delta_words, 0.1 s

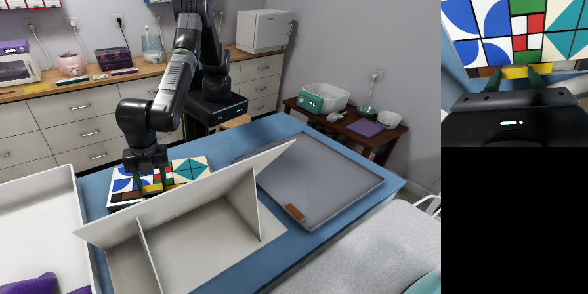R -194 489 493, 0 100 0, 97 0 24, 56. Base. Camera 541, 0 58 81, 100 -1 0

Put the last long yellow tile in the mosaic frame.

R down 7 close 3 B500500500
